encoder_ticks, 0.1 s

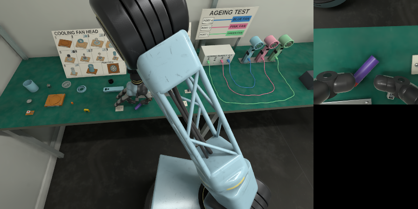R joints -61 37 -24 112 33 40 -87, 487 419 44, -10 6 -99, -18 98 7, 25, tips 0 -27 158, 30 124 157, 0 21 160, -30 122 159. Torso joints 458. Camera 9 217 796, 54 10 -83, 18 -98 0
1358,2474,1771,3323,2425,2508,1058,25,0,-27,158,30,124,157,0,21,160,-30,122,159,458

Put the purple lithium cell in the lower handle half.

1349,2483,1750,3319,2461,2529,1135,22,0,-25,157,30,124,158,0,20,160,-30,124,158,457
